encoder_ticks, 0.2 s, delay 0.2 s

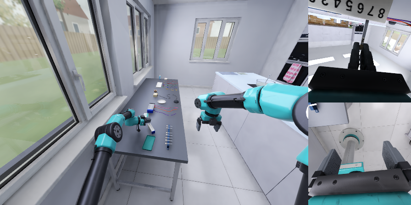R joints -9 21 103 -23 61 21, 575 -282 1079, 0 0 -100, 0 -100 0, 94. L joints 4 72 41 65 55 73, 890 102 873, 44 -86 -26, 89 46 -1, 6. Camera 61 5 1528, 87 5 -48, 6 -100 0
1947,2290,3222,1789,2739,2287,94,2090,2872,2509,2793,2675,2880,6

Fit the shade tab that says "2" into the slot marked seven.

1947,2290,3222,1789,2739,2287,94,2092,2879,2505,2794,2676,2876,0
